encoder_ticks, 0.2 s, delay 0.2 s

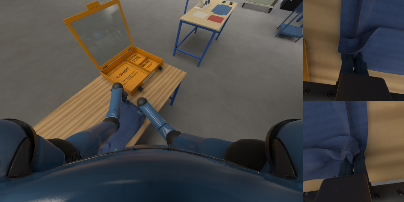R joints -38 16 74 0 -90 -16, 438 66 17, 0 0 -100, 82 -58 0, 8. L joints 5 24 63 0 -86 -130, 576 260 17, 2 0 -100, -82 58 -1, 8. Torso joints 747. Base. Head 0 60. Camera 95 -1 856, 50 0 -87, 0 -100 0
1613,2234,2893,2048,1019,1861,8,2106,2319,2763,2047,1071,564,8,747,0,0,2048,2049,2731

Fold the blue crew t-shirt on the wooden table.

1612,2234,2892,2051,1017,1863,7,2109,2316,2767,2046,1066,562,6,746,0,0,2048,2050,2730
